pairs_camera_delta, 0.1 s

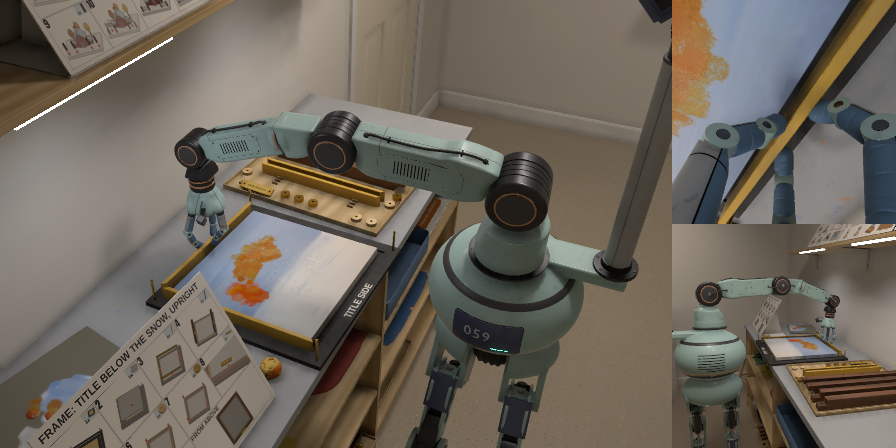R -302 37 1752, 5 83 56, -89 -21 40, 29, tips 0 -6 146, 27 15 146, -27 16 146. Base. Camera 1110, 1 -81 -59

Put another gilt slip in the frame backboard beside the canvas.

position x=-1 y=+2 z=+2 rotation rx=+0.2 ry=-0.2 rz=+0.2 grip=-15 thumb thumb_x=+0 thumb_y=+6 thumb_z=-3 index index_x=-1 index_y=-6 index_z=-1 middle middle_x=+2 middle_y=-6 middle_z=-1 | base forward=+0 left=+0 turn_left=+0.0
